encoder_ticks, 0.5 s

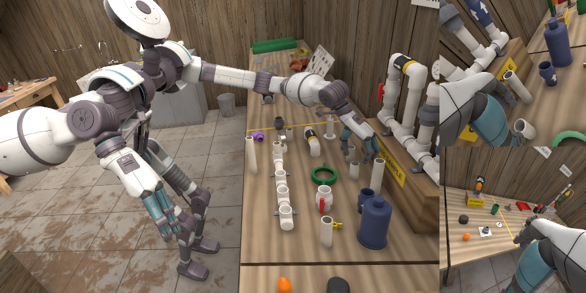R joints 109 113 -71 135 -109 76 -124, 439 -570 337, 1 1 -100, 85 -52 0, 119, tips 21 -14 152, 30 130 154, 6 130 155. L joints 89 27 -64 80 53 -64 20, 891 37 114, 0 0 -100, -89 46 1, 55, tips 22 -20 153, 33 -96 155, 9 -96 154. Torso joints 459. Base. Camera 802 -898 757, -39 76 -52, 92 35 -18
3292,3337,1242,3581,813,2909,638,119,21,-14,152,30,130,154,6,130,155,3066,2356,1324,2959,2650,1320,2275,55,22,-20,153,33,-96,155,9,-96,154,459,0,0,2048

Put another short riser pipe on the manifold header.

3292,3336,1243,3583,811,2911,640,119,21,-14,152,30,130,154,6,130,155,3037,2354,1306,2936,2635,1368,2271,39,22,-30,153,33,-86,155,9,-87,154,459,0,0,2048
